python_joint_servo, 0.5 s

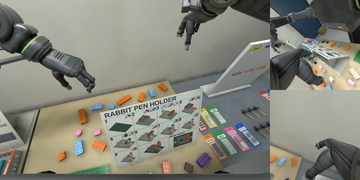R joints 119 50 -95 106 82 -81 58, 538 -185 402, 0 0 -100, 100 0 0, 81, tips 13 -11 103, 20 89 104, 5 90 105, -8 34 56, -18 33 51. L joints 107 71 -83 127 130 -75 -35, 340 172 356, 0 0 -100, 8 100 0, 51, tips 12 -7 104, 20 -71 105, 5 -71 105, -8 -34 56, -18 -33 50. Torso joints 729. Base. Head 0 52. Camera 129 1 612, 62 0 -79, 0 -100 0
right.servo_j([2.071, 0.864, -1.652, 1.854, 1.424, -1.414, 1.006])
right.gripper.move(0.081)
right.move_thumb(0.013, -0.011, 0.103)
right.move_index(0.020, 0.089, 0.104)
right.move_middle(0.005, 0.090, 0.105)
right.move_ring(-0.008, 0.034, 0.056)
right.move_little(-0.018, 0.033, 0.051)
left.servo_j([1.866, 1.241, -1.442, 2.220, 2.272, -1.301, -0.619])
left.gripper.move(0.051)
left.move_thumb(0.012, -0.007, 0.104)
left.move_index(0.020, -0.071, 0.105)
left.move_middle(0.005, -0.071, 0.105)
left.move_ring(-0.008, -0.034, 0.056)
left.move_little(-0.018, -0.033, 0.050)
torso.move(0.729)
base.move(0.000, 0.000, 0.000)
head.move(0.000, 0.900)

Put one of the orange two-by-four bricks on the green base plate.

right.servo_j([2.070, 0.865, -1.653, 1.854, 1.423, -1.413, 1.005])
right.move_thumb(0.013, -0.010, 0.103)
left.servo_j([1.866, 1.240, -1.442, 2.220, 2.272, -1.300, -0.617])
left.gripper.move(0.052)
left.move_thumb(0.012, -0.008, 0.104)
left.move_index(0.020, -0.072, 0.105)
left.move_middle(0.005, -0.072, 0.105)
left.move_ring(-0.008, -0.034, 0.055)
base.move(-0.009, -0.001, 0.238)
head.move(0.003, 0.903)
